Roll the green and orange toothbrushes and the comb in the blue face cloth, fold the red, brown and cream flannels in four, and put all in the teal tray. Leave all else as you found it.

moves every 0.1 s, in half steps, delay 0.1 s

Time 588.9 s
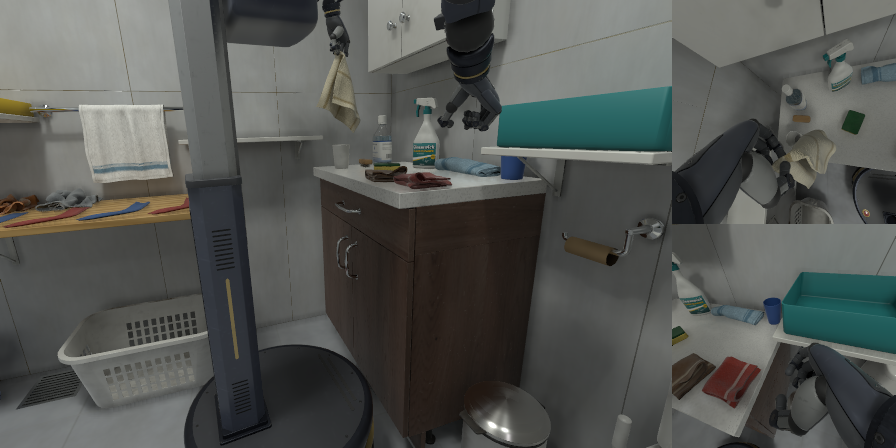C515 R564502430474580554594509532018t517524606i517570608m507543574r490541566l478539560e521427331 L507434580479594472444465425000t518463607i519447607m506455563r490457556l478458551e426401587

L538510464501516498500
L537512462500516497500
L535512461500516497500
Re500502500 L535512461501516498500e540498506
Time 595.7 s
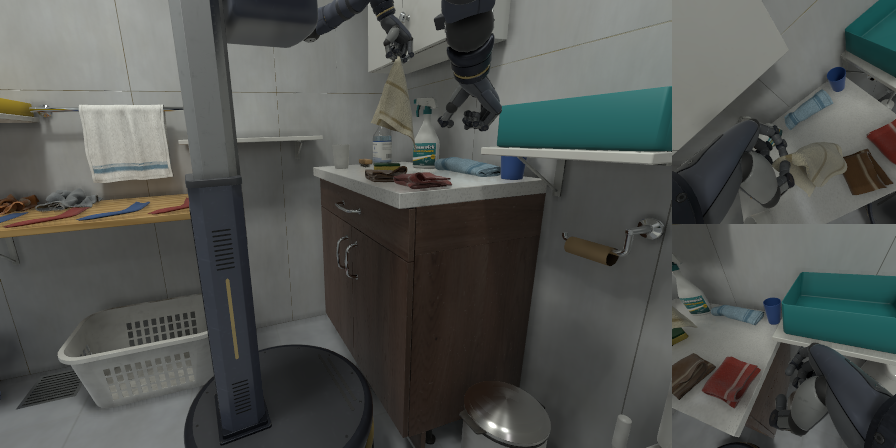C515 R564502430474580554594509532018t517524606i517570608m507543574r490541566l478539560e521427331 L549450532480598493407479468000t519462607i522446607m506455563r490457556l478458551e479408585

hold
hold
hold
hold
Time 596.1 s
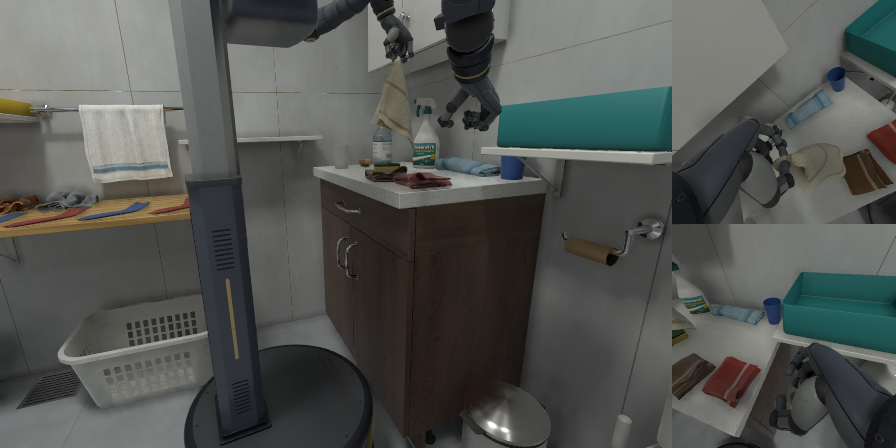C515 R564502430474580554594509532018t517524606i517570608m507543574r490541566l478539560e521427331 L549450532480598493407479468000t519462607i522446607m506455563r490457556l478458551e479408584

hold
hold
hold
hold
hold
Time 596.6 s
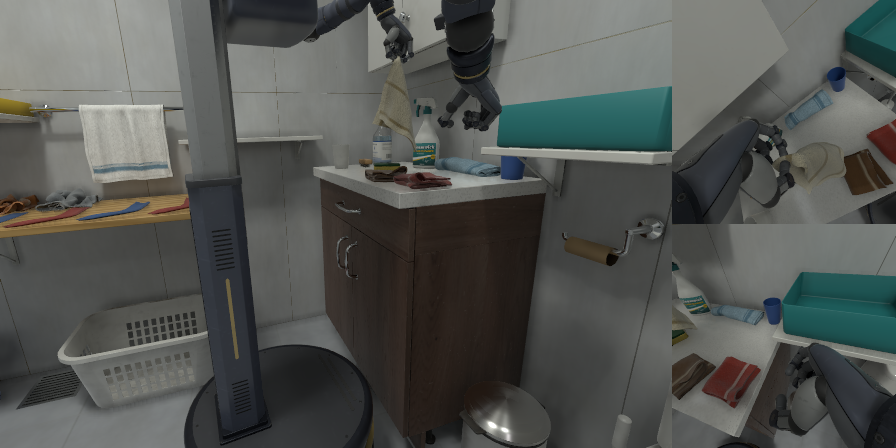C515 R564502430474580554594509532018t517524606i517570608m507543574r490541566l478539560e521427331 L549450532480598493407479468000t519462607i522446607m506455563r490457556l478458551e479408584

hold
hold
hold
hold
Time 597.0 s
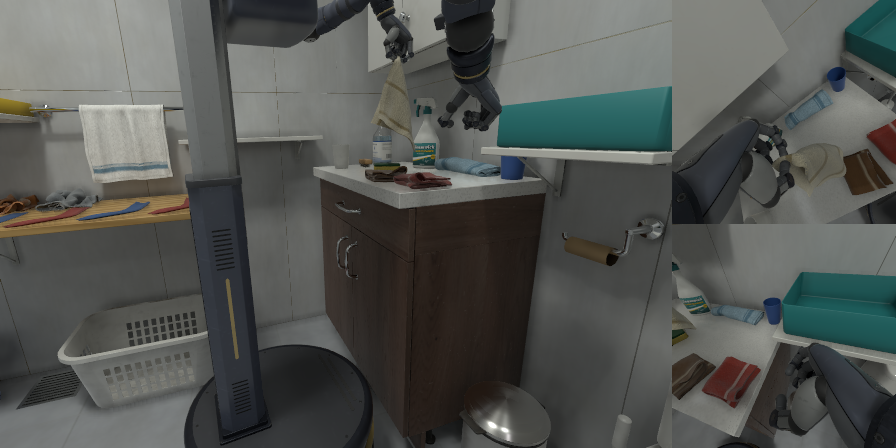C515 R564502430474580554594509532018t517524606i517570608m507543574r490541566l478539560e521427331 L549450532480598493407479468000t519462607i522446607m506455563r490457556l478458551e479408584

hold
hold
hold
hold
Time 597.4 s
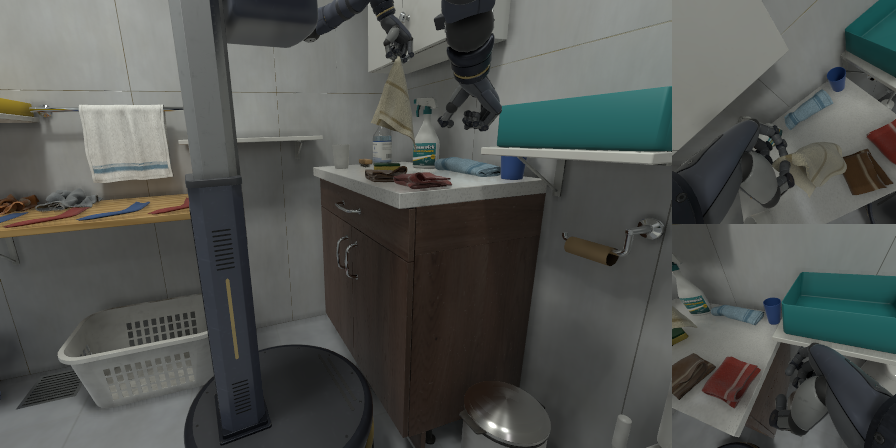C515 R564502430474580554594509532018t517524606i517570608m507543574r490541566l478539560e521427331 L549450532480598493407479468000t519462607i522446607m506455563r490457556l478458551e479408584

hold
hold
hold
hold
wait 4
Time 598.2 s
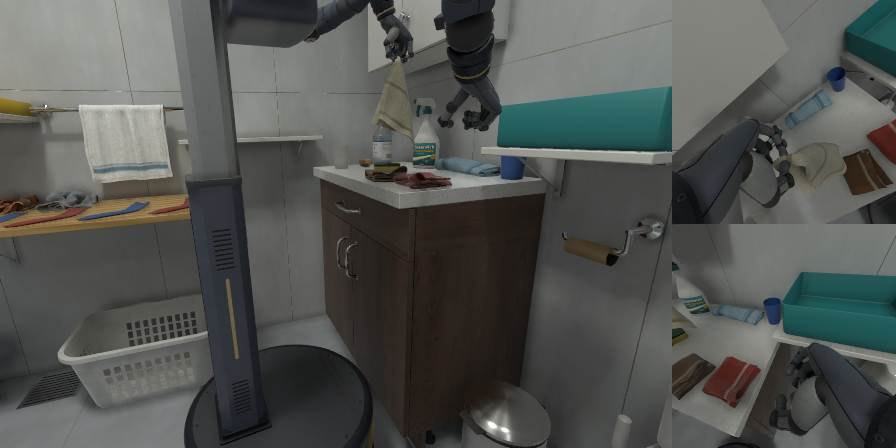C515 R564502430474580554594509532018t517524606i517570608m507543574r490541566l478539560e521427331 L549450532480598493407479468000t519462607i522446607m506455563r490457556l478458551e479408584

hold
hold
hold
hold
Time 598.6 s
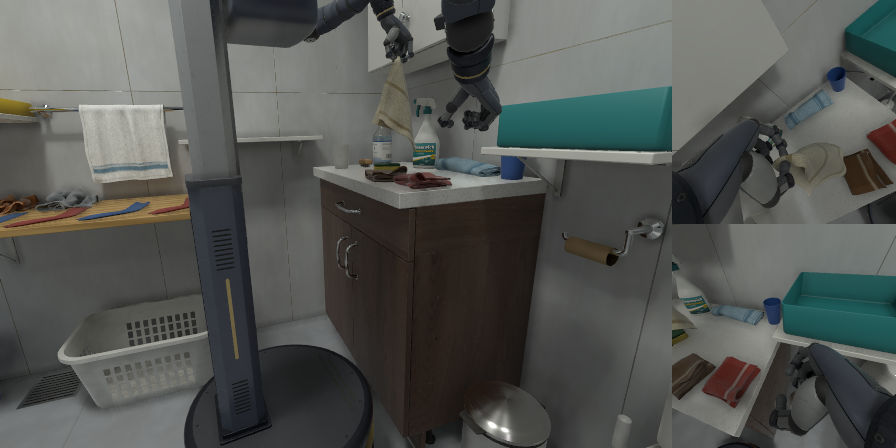C515 R564502430474580554594509532018t517524606i517570608m507543574r490541566l478539560e521427331 L549450532480598493407479468000t519462607i522446607m506455563r490457556l478458551e479408584

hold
R499498504503502500500t499495500i499505500 L500498500502500501500
R497498510t499492501i499507500 L500498500505502504500
R492498521506506499500 L502498501509504504500
R492496531508508499500 L502500501514504505500
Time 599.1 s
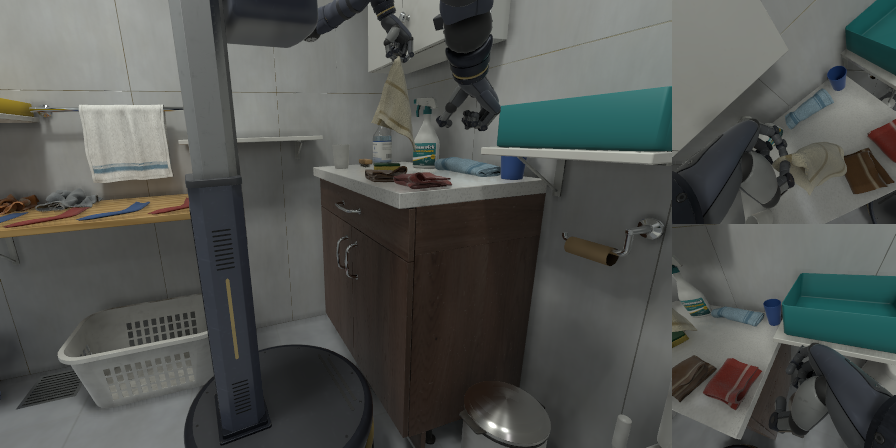C515 R564502432476579557595508530028t516517607i516576608m507543574r490541566l478539560e519431332 L549450532478598497407478469000t519462607i522446607m506455563r490457556l478458551e481407584

R489494539508510499500t500499500 L502500501517504507500e524486490
R490492545508512499500 L502498501519504508500
R489494546510512500500 L502498501519506508500
R489494546511512498500 L502498501519506508500
